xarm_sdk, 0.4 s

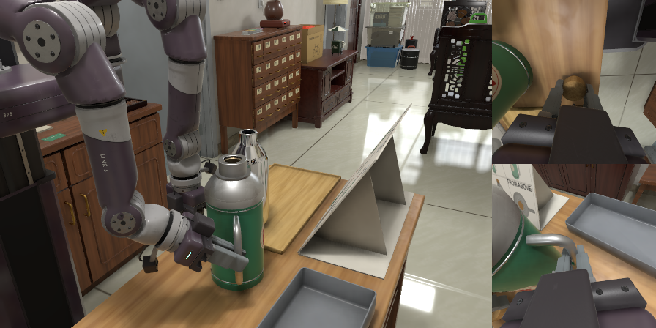R 518 39 110, 60 55 -58, 66 -75 -3, 13. L 324 148 44, 1 -1 -100, -97 23 -1, 39. Base. Camera 838 -469 565, -46 79 -40, 87 49 -3
right.set_servo_cartesian([517.9, 38.7, 110.2, -177.3, -54.7, 39.2])
right.set_gripper_position(120)
left.set_servo_cartesian([324.4, 148.5, 43.7, -179.4, -0.2, -103.6])
left.set_gripper_position(355)
base.move(0.0, 0.0, 0.0)

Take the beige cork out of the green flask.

right.set_servo_cartesian([518.7, 38.8, 109.8, -179.2, -54.7, 40.4])
right.set_gripper_position(0)
left.set_servo_cartesian([324.1, 148.7, 35.3, -179.8, 0.2, -103.6])
left.set_gripper_position(608)
base.move(0.0, 0.1, 0.0)
